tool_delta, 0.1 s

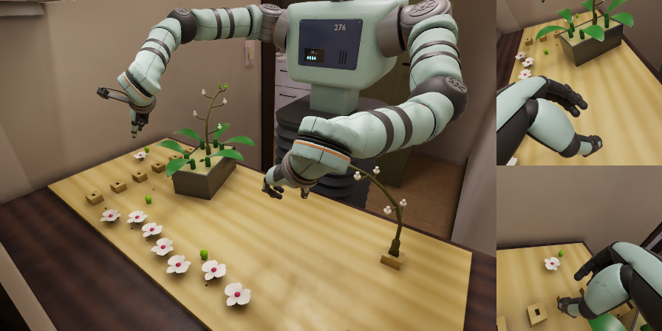R -325 290 732, -38 92 4, 1 -4 100, 17, tips 13 19 105, 12 61 105, 6 36 62. L 78 321 453, 36 85 38, 88 -18 -43, 37, tips 13 -14 104, 20 -64 106, 5 -64 105. Base. Camera 474, -1 49 87, 100 3 0

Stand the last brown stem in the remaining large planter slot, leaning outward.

R500500500500500500501t500500500i500500500m500500500 L485547514496502508499t500501500m500500500
